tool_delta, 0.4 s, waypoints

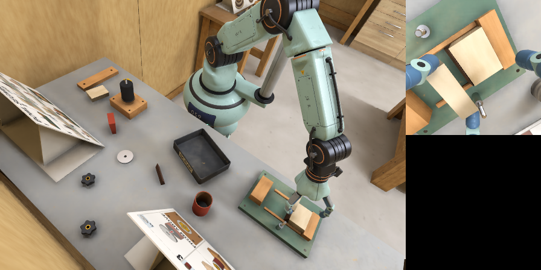R 424 654 284, 20 97 -16, -13 -13 -98, 89, tips 0 -49 146, 50 29 147, -44 24 146. Base. Camera 1609, 12 77 62, 99 -16 0

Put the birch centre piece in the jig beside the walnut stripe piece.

R497499510500500500485t500508498i500500500m508489499 B500500500
